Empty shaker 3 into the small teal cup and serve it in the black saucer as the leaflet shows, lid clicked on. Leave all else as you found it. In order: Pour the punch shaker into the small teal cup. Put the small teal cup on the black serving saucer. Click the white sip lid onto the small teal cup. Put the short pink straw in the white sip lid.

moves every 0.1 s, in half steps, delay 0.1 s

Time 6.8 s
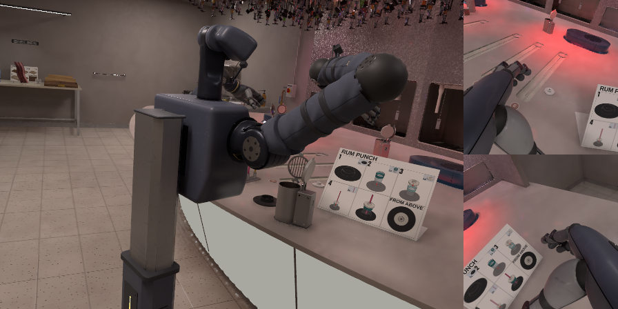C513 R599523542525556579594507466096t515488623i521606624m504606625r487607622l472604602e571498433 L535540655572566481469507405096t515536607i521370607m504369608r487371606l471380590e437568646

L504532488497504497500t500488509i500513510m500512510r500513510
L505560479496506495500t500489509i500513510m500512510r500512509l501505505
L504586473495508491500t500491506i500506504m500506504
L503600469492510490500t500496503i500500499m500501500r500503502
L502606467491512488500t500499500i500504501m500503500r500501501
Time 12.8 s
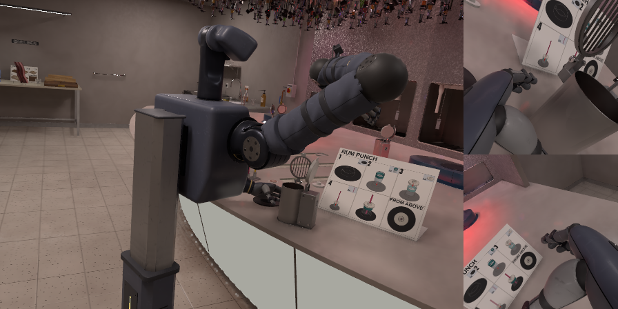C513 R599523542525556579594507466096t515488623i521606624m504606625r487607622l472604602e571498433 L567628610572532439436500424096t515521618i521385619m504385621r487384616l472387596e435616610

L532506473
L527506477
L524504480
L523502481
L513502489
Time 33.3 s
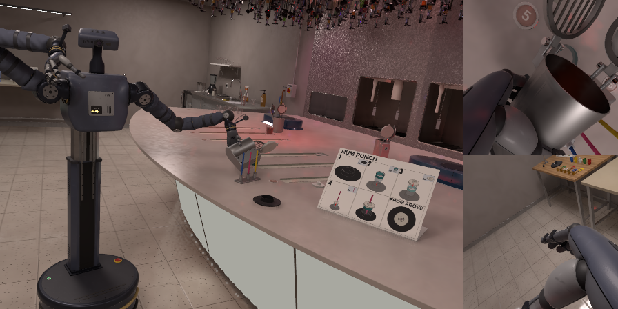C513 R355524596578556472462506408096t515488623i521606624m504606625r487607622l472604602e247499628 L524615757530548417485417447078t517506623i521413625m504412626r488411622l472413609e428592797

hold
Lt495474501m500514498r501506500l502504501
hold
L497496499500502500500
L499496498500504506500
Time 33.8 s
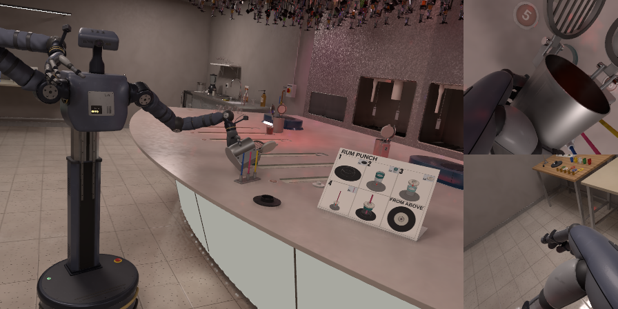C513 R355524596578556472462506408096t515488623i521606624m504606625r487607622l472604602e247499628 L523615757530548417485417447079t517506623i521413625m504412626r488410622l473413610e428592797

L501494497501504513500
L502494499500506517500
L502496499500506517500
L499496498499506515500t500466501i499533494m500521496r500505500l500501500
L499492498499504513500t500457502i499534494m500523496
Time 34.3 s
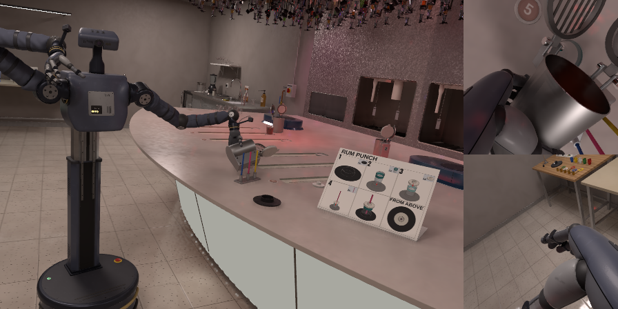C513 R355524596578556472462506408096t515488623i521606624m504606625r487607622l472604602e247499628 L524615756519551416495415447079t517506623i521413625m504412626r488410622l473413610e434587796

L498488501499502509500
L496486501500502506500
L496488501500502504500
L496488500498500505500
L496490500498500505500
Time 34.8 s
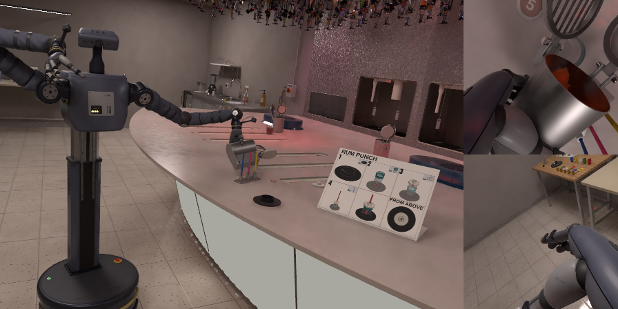C513 R355524596578556472462506408096t515488623i521606624m504606625r487607622l472604602e247499628 L524614756513551415500414448081t518508624i520413625m504412627r487410622l472413609e438583795

L498488501
L496488501499502503500
L496490500499500503500
L496490500499500503500
L496490500
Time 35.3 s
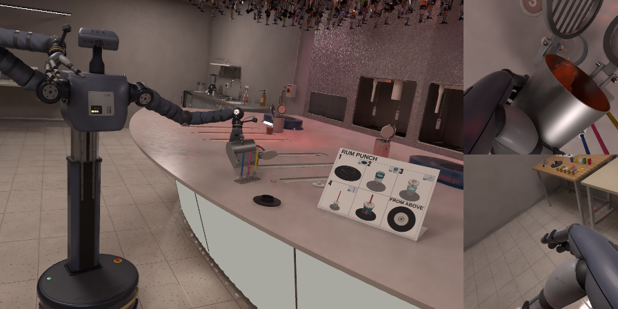C513 R355524596578556472462506408096t515488623i521606624m504606625r487607622l472604602e247499628 L523612756511550414505414450081t518508624i520413625m504412627r487410622l472413609e439581794

L497490499500500500500
L497490499501500502500
L496490501499500503500
L496490501
L496490500498500501500
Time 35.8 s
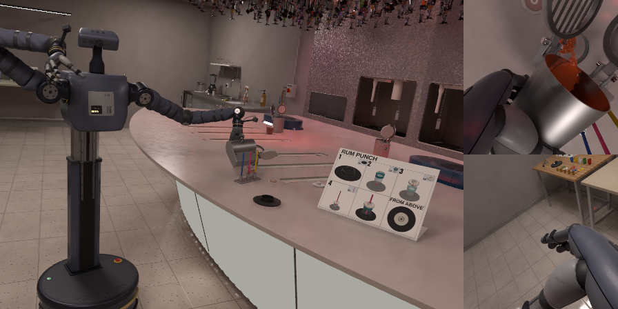C513 R355524596578556472462506408096t515488623i521606624m504606625r487607622l472604602e247499628 L523611756509550414507413450081t518508624i520413625m504412627r487410622l472413609e440580794

L497490499
L498492501
L498492501500500500500
L496490501498500501500
L496490500498500501500
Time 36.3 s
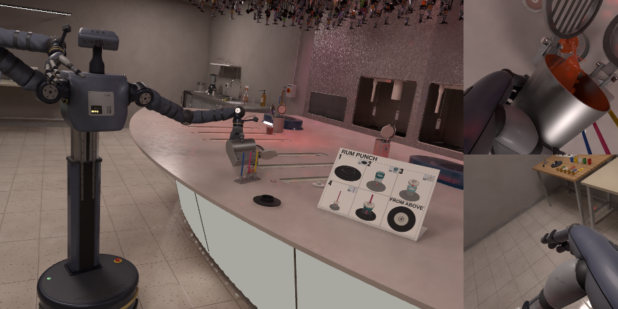C513 R355524596578556472462506408096t515488623i521606624m504606625r487607622l472604602e247499628 L523610756509550414508413451081t518508624i520413625m504412627r487410622l472413609e441579794

hold
L497492499501500502500
L498492501
L498490501498500501500
hold
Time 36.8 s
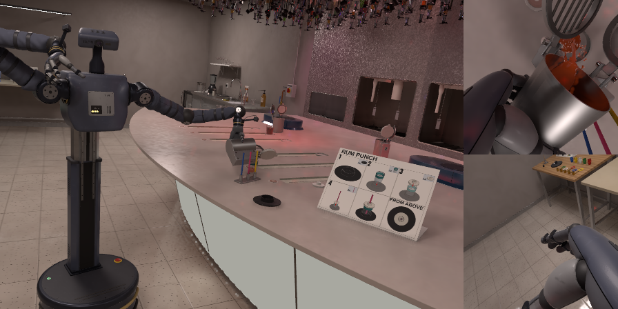C513 R355524596578556472462506408096t515488623i521606624m504606625r487607622l472604602e247499628 L522609756508549413510413451081t518508624i520413625m504412627r487410622l472413609e442578793

L498490501
L498492501500500500500
L498492501499500503500
L497492499
hold
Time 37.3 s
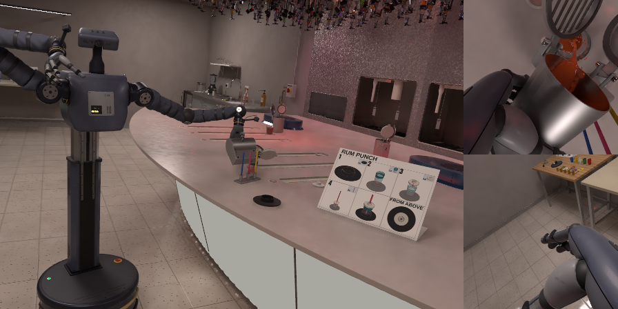C513 R355524596578556472462506408096t515488623i521606624m504606625r487607622l472604602e247499628 L522609756507548413512413453081t518508624i520413625m504412627r487410622l472413609e442578793

L498492501500500500500
hold
L498492501498500501500
L498492501
L498492501500500500500
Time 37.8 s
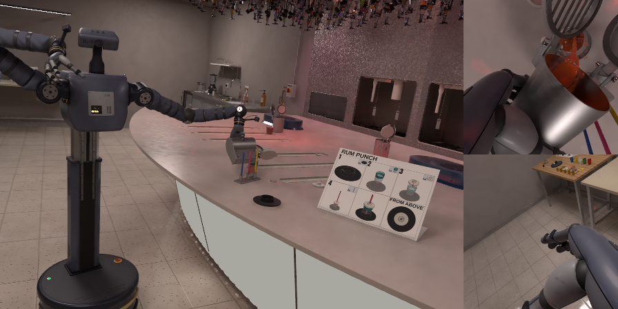C513 R355524596578556472462506408096t515488623i521606624m504606625r487607622l472604602e247499628 L522608756506548412513412453081t518508624i520413625m504412627r487410622l472413609e443577793

L498492501500500500500
L498492501498500501500
L498492501498500501500
L498492501
L498492501500500500500
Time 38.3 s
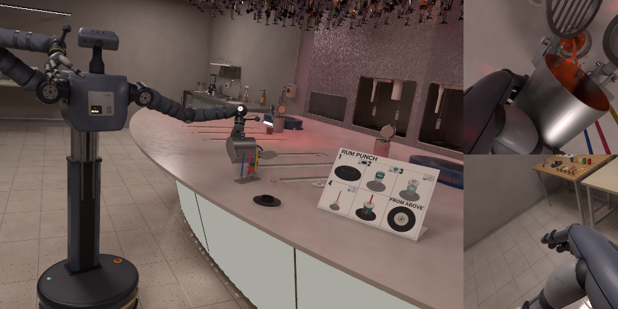C513 R355524596578556472462506408096t515488623i521606624m504606625r487607622l472604602e247499628 L522607756505547412514412454081t518508624i520413625m504412627r487410622l472413609e444576793

L498492501
L498492501501500502500
L498492501499500503500
hold
L498492501
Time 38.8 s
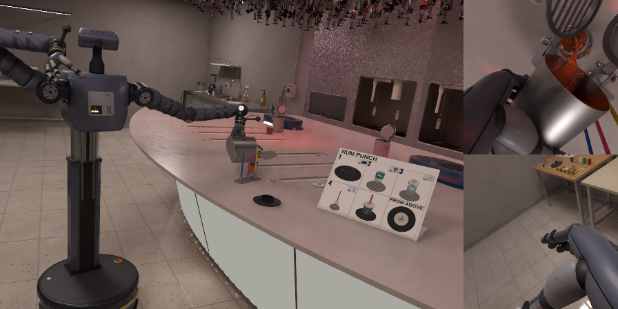C513 R355524596578556472462506408096t515488623i521606624m504606625r487607622l472604602e247499628 L523606756504547412516412455081t518508624i520413625m504412627r487410622l472413609e444575792

L498492501500500500500
L498492501498500501500
hold
L500492500500500500500
L500492500501500502500
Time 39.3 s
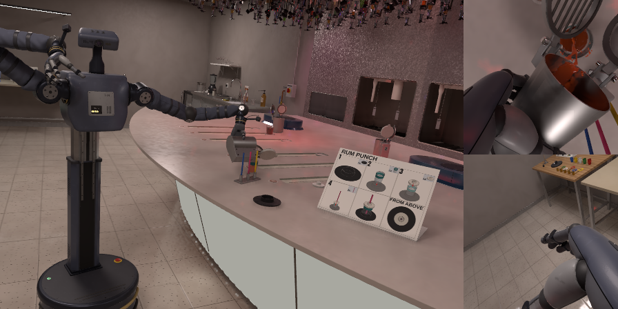C513 R355524596578556472462506408096t515488623i521606624m504606625r487607622l472604602e247499628 L523606756504546411517412455081t518508624i520413625m504412627r487410622l472413609e445574792

L500492500
L498492501498500501500
L498492501
L501492502498500501500
hold
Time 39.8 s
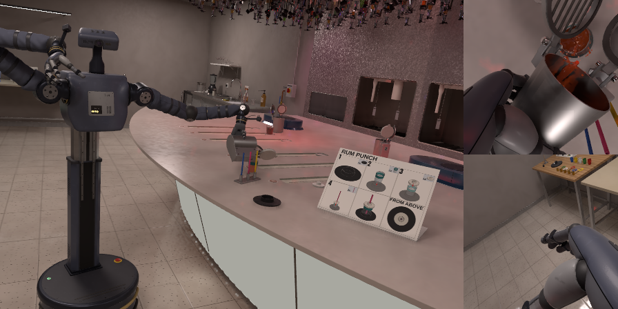C513 R355524596578556472462506408096t515488623i521606624m504606625r487607622l472604602e247499628 L523605756503545411519412456081t518508624i520413625m504412627r487410622l472413609e446573791

L501492502498500501500
L501492502499500503500
hold
L501492502499500503500
L503492501499500503500
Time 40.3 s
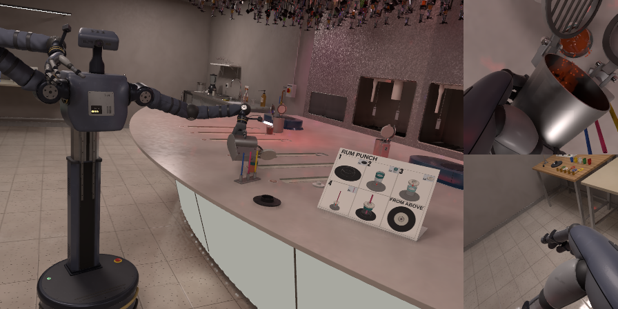C513 R355524596578556472462506408096t515488623i521606624m504606625r487607622l472604602e247499628 L524604756502544410521412457081t518508624i520413625m504412627r487410622l472413609e447571791

L503490503499500503500
L505492502498500505500
L505490502498500505500
L506490504497500503500
L506490504497500503500
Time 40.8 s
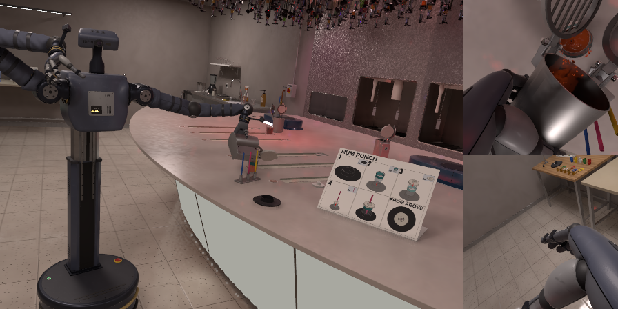C513 R355524596578556472462506408096t515488623i521606624m504606625r487607622l472604602e247499628 L525603757499542409526412459081t519508624i520413625m504412627r487410622l472413609e451567788

L503492503499500503500
Le509484495
hold
hold
hold
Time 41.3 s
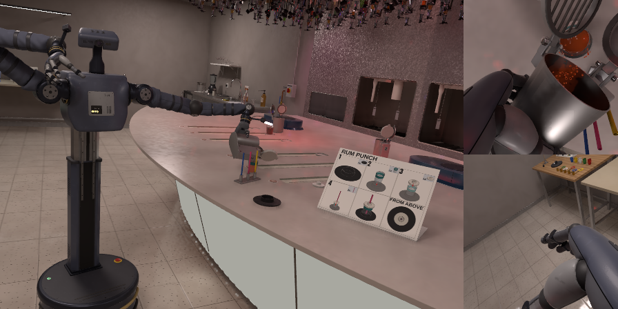C513 R355524596578556472462506408096t515488623i521606624m504606625r487607622l472604602e247499628 L526603758499541409528413460081t519508624i520413625m504412627r487410622l472413609e453564787

hold
hold
hold
hold
hold
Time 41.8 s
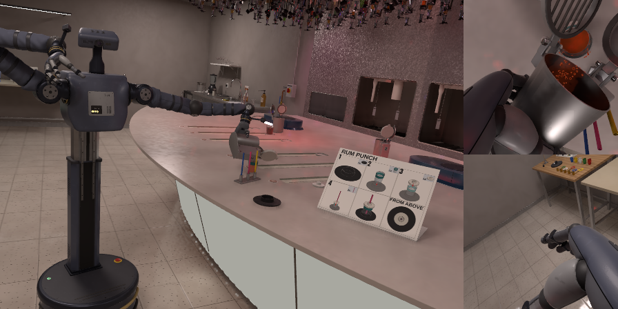C513 R355524596578556472462506408096t515488623i521606624m504606625r487607622l472604602e247499628 L526603757499541409528413460081t519508624i520413625m504412627r487410622l472413609e453564787

hold
hold
hold
hold
hold
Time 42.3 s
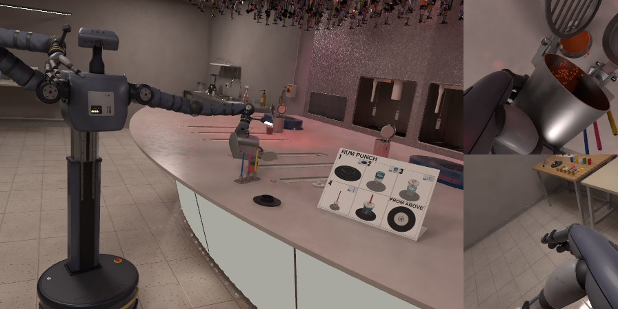C513 R355524596578556472462506408096t515488623i521606624m504606625r487607622l472604602e247499628 L526603757499541409528413460081t519508624i520413625m504412627r487410622l472413609e453564787

hold
hold
hold
hold
hold
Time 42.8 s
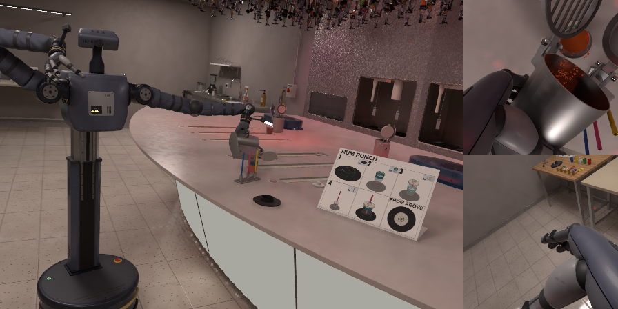C513 R355524596578556472462506408096t515488623i521606624m504606625r487607622l472604602e247499628 L526603757499541409528413460081t519508624i520413625m504412627r487410622l472413609e453564787

hold
hold
hold
hold
hold
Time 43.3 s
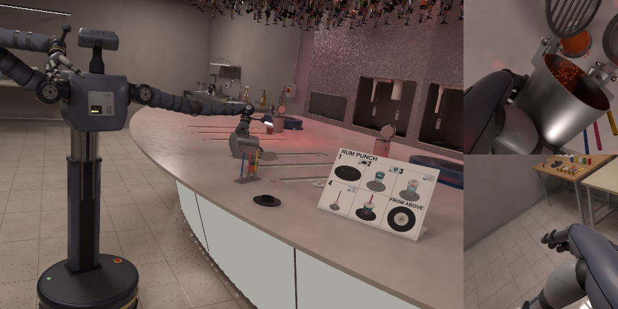C513 R355524596578556472462506408096t515488623i521606624m504606625r487607622l472604602e247499628 L526603757499541409528413460081t519508624i520413625m504412627r487410622l472413609e453564787

L497504499503500492500
L494514496506502483500
L490522497510500475500
L489524498511500468500
L489520498512498465500
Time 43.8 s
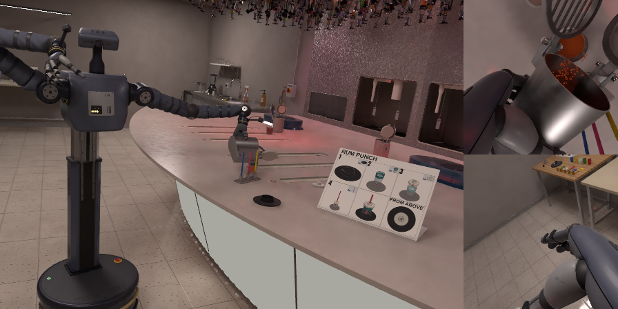C513 R355524596578556472462506408096t515488623i521606624m504606625r487607622l472604602e247499628 L525607757504547412516412454081t519508624i520413625m504412627r487410622l472413609e448569791

L489512494510496464500
L488504492507494463500
L486502492507494463500
L489500494507494463500
L489500494508494465500
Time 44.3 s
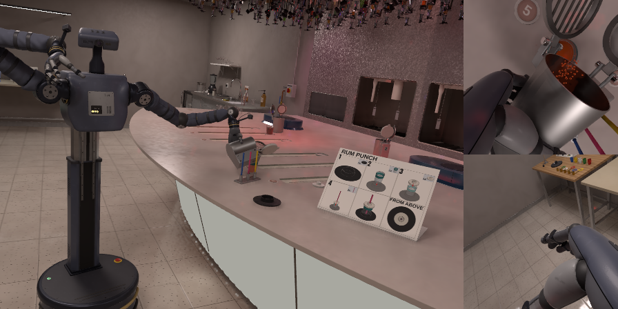C513 R355524596578556472462506408096t515488623i521606624m504606625r487607622l472604602e247499628 L523612756524551417490417446081t519508624i520413625m504412627r487410622l472413609e434585797

L490500495508498465500
L489498498507502463500
L489496500507504463500
L489496500507504463500
L489496500507504463500
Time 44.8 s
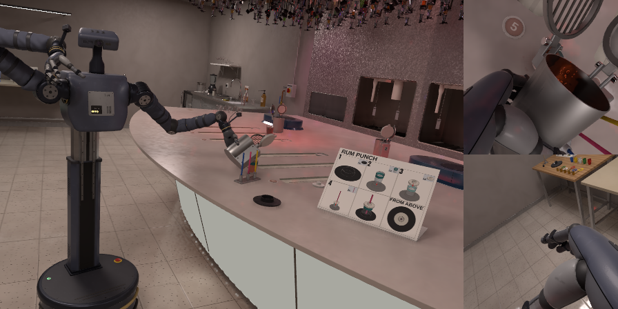C513 R355524596578556472462506408096t515488623i521606624m504606625r487607622l472604602e247499628 L522612755540547421464429440081t518508624i520413625m503412627r487410622l472413609e420596798

L487494501507504463500
L486480503510502464500
L482462505511502466500
L480428503511500472500e478498510
L480400499512496480500e501484515
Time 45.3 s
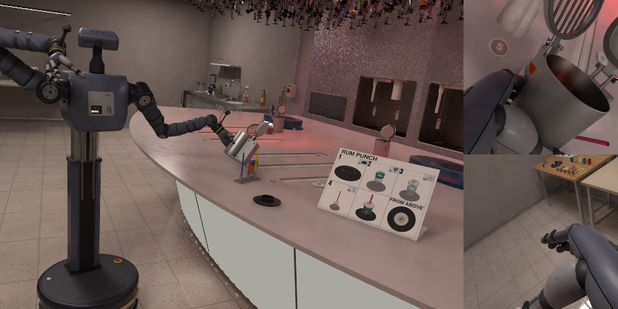C513 R355524596578556472462506408096t515488623i521606624m504606625r487607622l472604602e247499628 L519607756551540424443449435081t517508624i520413625m503412627r487410622l472413609e408604798

L493388481511494483500e529478508
L507396461511494483500e551476500
L523414438513496482500e569472491
L536432422513496482500e581468482
L545452410511494483500e583462477
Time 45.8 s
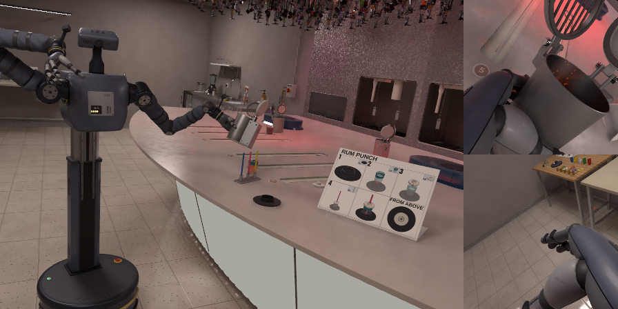C513 R355524596578556472462506408096t515488623i521606624m504606625r487607622l472604602e247499628 L522582747561540431440467428081t517509624i520413625m503412627r487410622l472413609e417598799

L547468405511494483500e582458473
L546486403511496483500e579456465
L546498401511496483500e576454462
L544510402509496486500t501454501m501523495l500502501e573454455
L541518407509496486500
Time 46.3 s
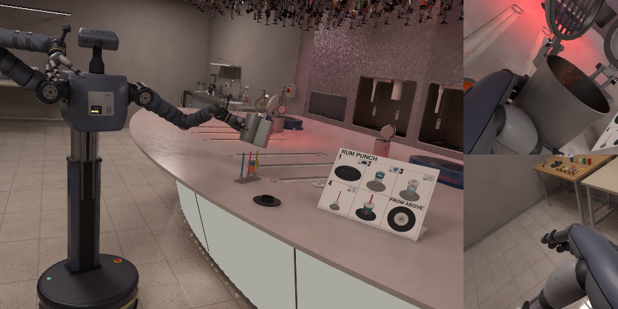C513 R355524596578556472462506408096t515488623i521606624m504606625r487607622l472604602e247499628 L536578721569537438439483422081t517509624i520413625m503412627r487410622l472412609e439586791

L538528410509494486500
L536534409509496486500
L533542406508496486500l500501500
L529548408508496486500
L520542419508498488500e504536411
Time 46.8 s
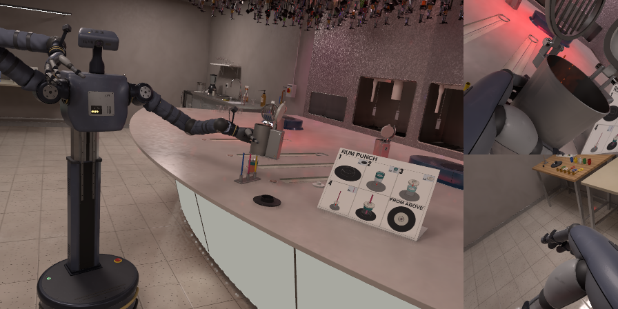C513 R355524596578556472462506408096t515488623i521606624m504606625r487607622l472604602e247499628 L547588697576534445442497419081t517508624i520413625m503412626r487410622l472412610e451589769

L511530440507498491500
L503514469
Lt502455501r500505500l500502501
L496496501
hold
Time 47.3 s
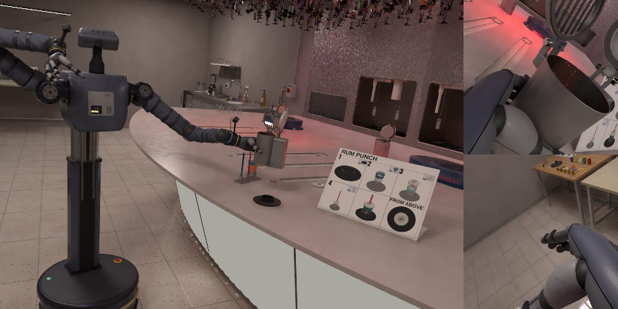C513 R355524595578556472462507408096t515488623i521606624m504606625r487607622l472604602e247498628 L550594686579532447443504418081t517508624i520413625m503412626r487411622l471412610e452595754

Ll500499500
hold
hold
B506500496
B519500489
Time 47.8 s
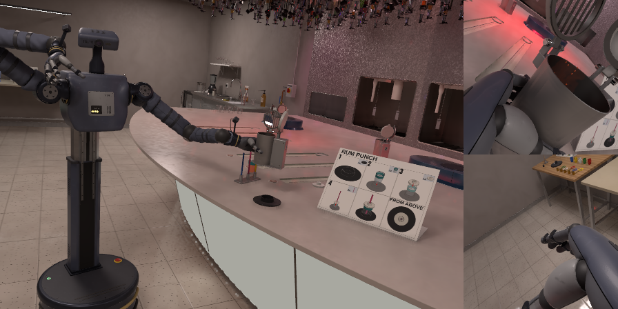C513 R355524595578556472462507408096t515488623i521606624m504606625r487607622l472604602e247499628 L551594686578532447443504418080t518508624i520413625m503412626r487411622l471412610e452595754

B533499480
L503502486 B545499472
B554498468
R498504490 B559498465
B560498465
